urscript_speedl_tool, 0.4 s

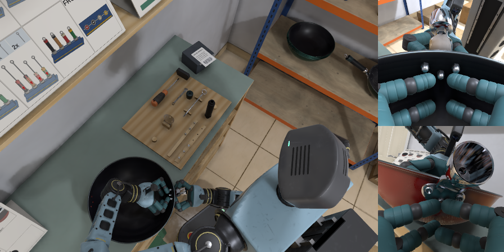R 16 1039 244, -98 -22 -4, 3 -29 96, 0, tips 19 -7 109, 19 8 109, -19 0 107, -19 -8 121. L 12 1039 236, 83 56 7, 11 -5 -99, 11, tips 19 14 109, 19 -14 109, -19 -14 109, -19 14 109. Base. Camera 1090, 8 88 46, 100 -9 0

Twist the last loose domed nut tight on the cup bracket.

speedl(in_tool([0.000, 0.000, 0.000, 0.00, 0.00, 0.00]), a=5) # right
rq_move(255) # right
set_thumb([0.000, 0.000, 0.000]) # right
set_index([0.000, 0.000, 0.000]) # right
set_middle([0.000, 0.000, 0.000]) # right
set_ring([0.000, 0.000, 0.000]) # right
speedl(in_tool([0.000, 0.000, 0.000, -0.02, 0.00, -0.04]), a=5) # left
rq_move(227) # left
set_thumb([0.000, 0.000, 0.000]) # left
set_index([0.000, 0.000, 0.000]) # left
set_middle([0.000, 0.000, 0.000]) # left
set_ring([0.000, 0.000, 0.000]) # left
set_base([0.000, 0.000, 0.000])
